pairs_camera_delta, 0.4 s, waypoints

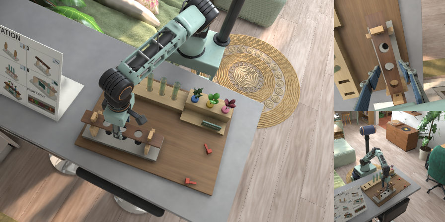R -157 56 893, -10 43 90, -31 84 -44, 60. Base. Camera 974, 10 -44 -89

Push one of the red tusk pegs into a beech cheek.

position x=+27 y=-16 z=-40 rotation rx=-0.5 ry=-0.5 rz=-0.4
